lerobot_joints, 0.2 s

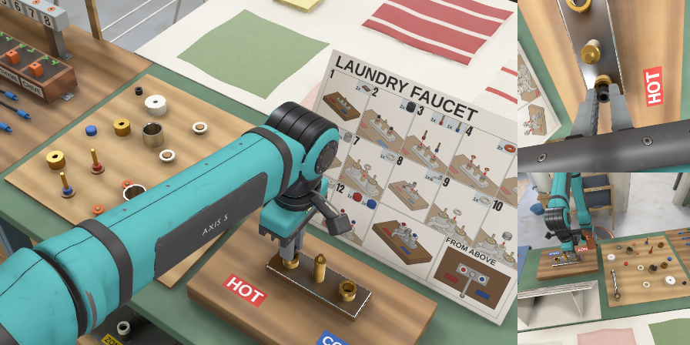R joints 12 -10 112 0 78 -94, 541 -101 100, 0 0 -100, -99 14 0, 15. Camera 4 -327 873, 61 32 -72, 47 -88 0
{"j1.pos": 12.0, "j2.pos": -9.9, "j3.pos": 111.7, "j4.pos": 0.1, "j5.pos": 78.0, "j6.pos": -94.1, "grip.pos": 14}

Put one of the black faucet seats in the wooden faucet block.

{"j1.pos": 12.1, "j2.pos": -9.8, "j3.pos": 112.3, "j4.pos": 0.2, "j5.pos": 77.4, "j6.pos": -94.2, "grip.pos": 6}
